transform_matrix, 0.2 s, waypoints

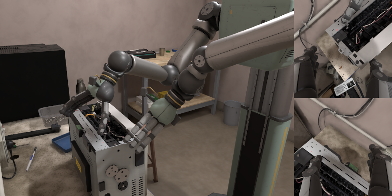R 769 -113 1054, 66 19 -73, 54 -79 28, 123, tips 0 -67 149, 23 74 147, 0 74 147, -23 74 147. L 647 31 1026, 58 -29 -76, -69 -68 -26, 126, tips 0 80 143, 23 -74 147, 0 -74 147, -23 -74 147. Camera 992 584 1403, -52 -78 -35, -83 55 1
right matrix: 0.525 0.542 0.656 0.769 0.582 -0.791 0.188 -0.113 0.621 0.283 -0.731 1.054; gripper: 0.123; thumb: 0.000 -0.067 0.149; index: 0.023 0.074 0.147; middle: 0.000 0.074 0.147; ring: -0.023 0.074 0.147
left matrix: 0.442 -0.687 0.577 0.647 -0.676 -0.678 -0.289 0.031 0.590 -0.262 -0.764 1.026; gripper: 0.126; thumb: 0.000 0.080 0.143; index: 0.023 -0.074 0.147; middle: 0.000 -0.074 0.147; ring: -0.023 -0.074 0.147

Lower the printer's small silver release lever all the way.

right matrix: 0.518 0.565 0.642 0.757 0.608 -0.771 0.188 -0.114 0.601 0.293 -0.743 1.043; gripper: 0.126; thumb: 0.000 -0.081 0.142; index: 0.023 0.074 0.146; middle: 0.000 0.074 0.146
left matrix: 0.446 -0.674 0.589 0.648 -0.672 -0.686 -0.277 0.031 0.591 -0.272 -0.759 1.025; gripper: 0.121; thumb: 0.000 0.073 0.146
